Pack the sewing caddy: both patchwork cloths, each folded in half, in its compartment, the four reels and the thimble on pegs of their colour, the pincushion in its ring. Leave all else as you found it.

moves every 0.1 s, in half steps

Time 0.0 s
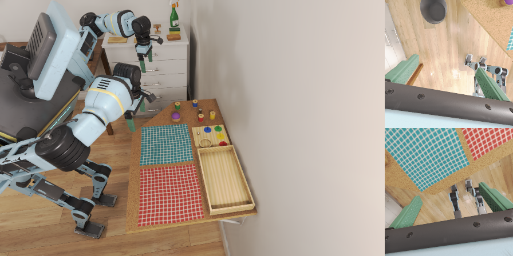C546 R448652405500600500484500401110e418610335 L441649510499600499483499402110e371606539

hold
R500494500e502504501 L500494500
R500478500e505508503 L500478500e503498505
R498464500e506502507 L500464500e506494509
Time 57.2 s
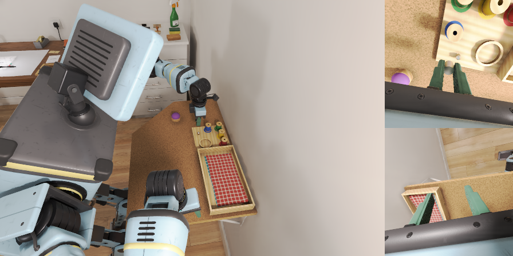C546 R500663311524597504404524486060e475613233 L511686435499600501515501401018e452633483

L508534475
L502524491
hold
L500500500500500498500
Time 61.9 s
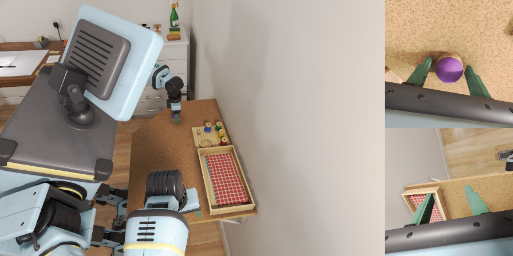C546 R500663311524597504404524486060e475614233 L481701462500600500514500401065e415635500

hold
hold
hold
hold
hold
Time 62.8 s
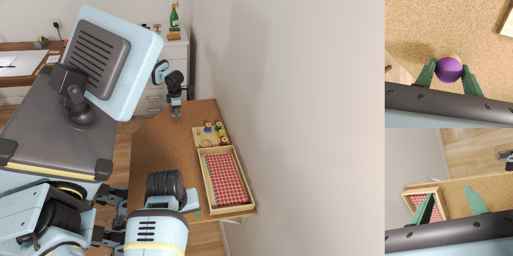C546 R500663311524597504404524486060e475614233 L482690461500600500514500401048e416632500

L548452445
L562484427
L568500419
L568502419
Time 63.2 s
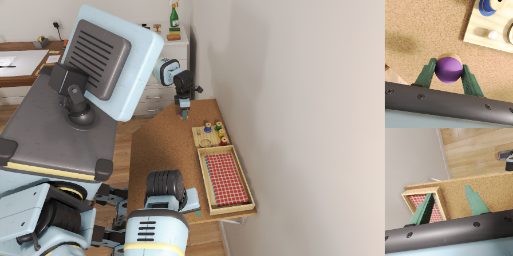C546 R500663311524597504404524486060e475614233 L495684447499600500514500401048e435631494

L568502419e591498450
L566502419e585496446
L568502419e582500440
L566506419e577504435
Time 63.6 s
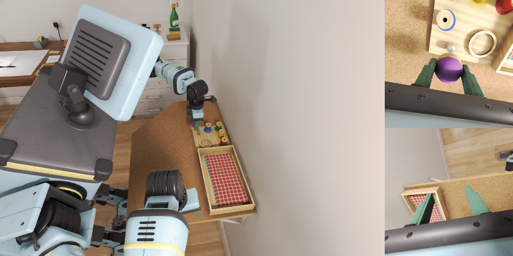C546 R500663311524597504404524486060e475614233 L509684429499600500514500401048e454632482

L563508424e568504433
L554518437e553508441
L533534461
L511544487
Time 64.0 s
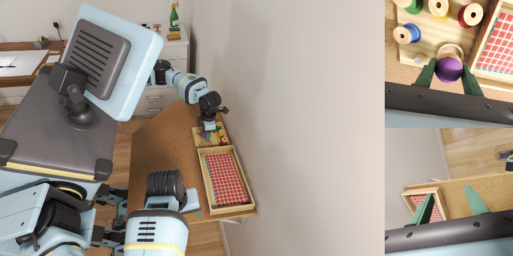C546 R500663311524597504404524486060e475614233 L520689415499600500514500401048e466633469

L502530500500500498500
hold
hold
hold
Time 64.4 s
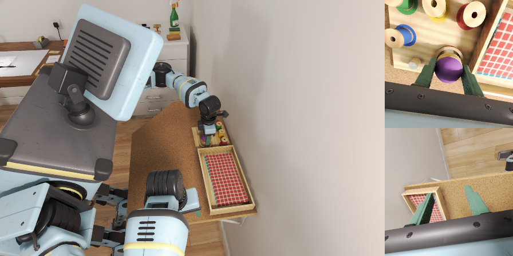C546 R500663311524597504404524486060e475613233 L521692415500600500514500401048e466636469

L500510500
L500520502
L500526500
L500526500
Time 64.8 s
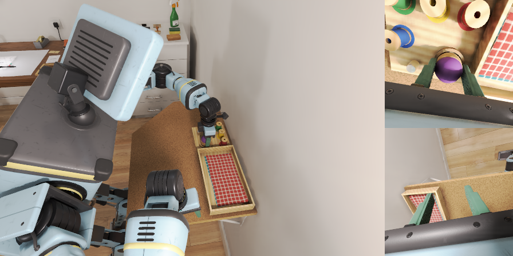C546 R500663311524597504404524486060e475613233 L521696415500600500514500401048e466637469

L500516500
L500504500
hold
hold
L500500500502500500510
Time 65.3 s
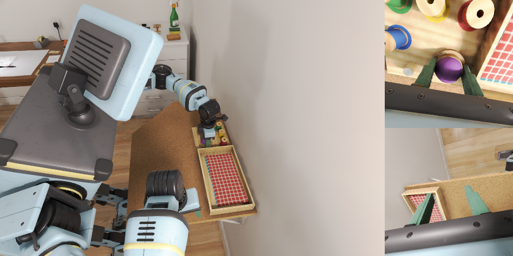C546 R500663311524597504404524486060e475613233 L521698415500600500514500401048e466638469

hold
hold
hold
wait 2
L500470500
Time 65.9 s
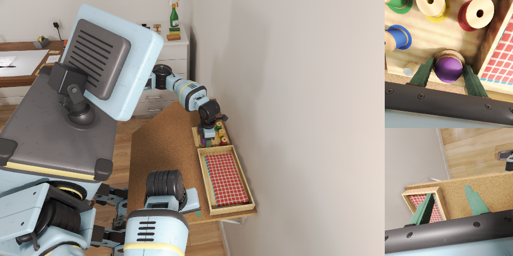C546 R500663311524597504404524486060e475613233 L521698415500600501514501401058e466638469

L498436500
L494412500e498454507
L484406500500498498510e493450512
L457418501500498494500e476458529
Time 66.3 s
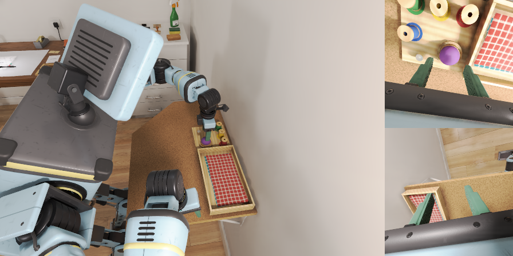C546 R500663311524597504404524486060e475614233 L519681415501600501515500401066e466630470

L427438504501500489510
L412452504500500485500
L406464503500500485509
L404466504503500487500
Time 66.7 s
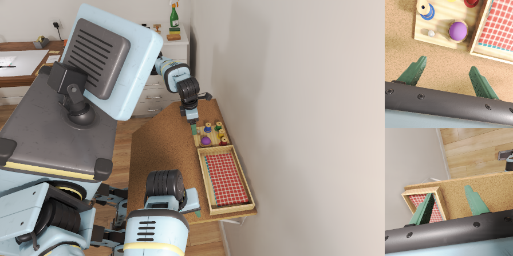C546 R500663311524597504404524486060e475613233 L501669416511599502515500401085e456625480

L406466503503500487505
L422472501501500489500e462478528
L443480502500500492500
L469490501
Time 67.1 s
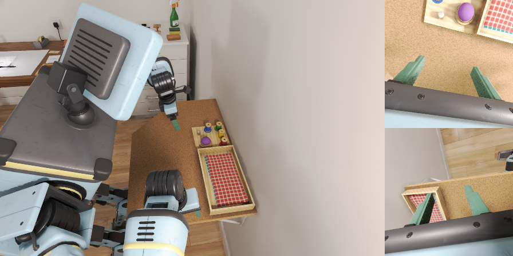C546 R500663311524597504404524486060e475613233 L484663417521598503515500401090e447621487

L490498500
hold
hold
hold
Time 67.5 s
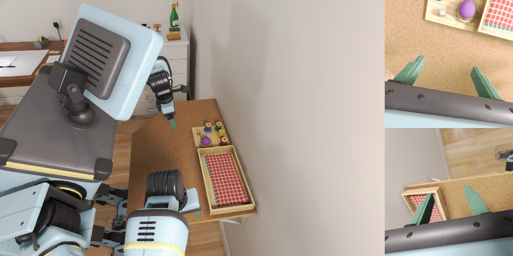C546 R500663311524597504404524486060e475613233 L483663417521598503515500401090e447621487

hold
hold
hold
hold
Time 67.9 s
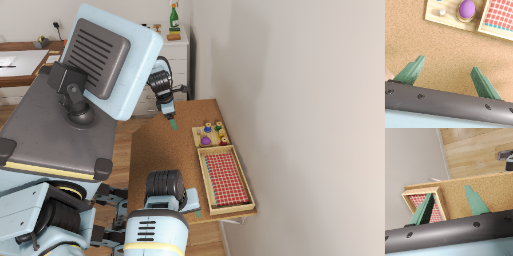C546 R500663311524597504404524486060e475613233 L483663417521598503515500401090e447621487

hold
hold
hold
hold
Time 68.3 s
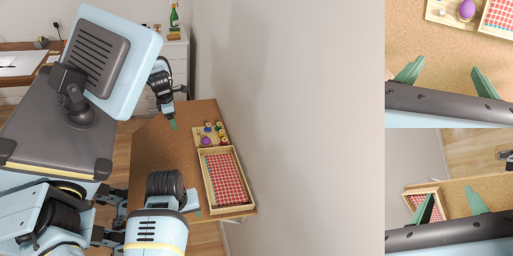C546 R500663311524597504404524486060e475613233 L483663417521598503515500401090e447621487

done
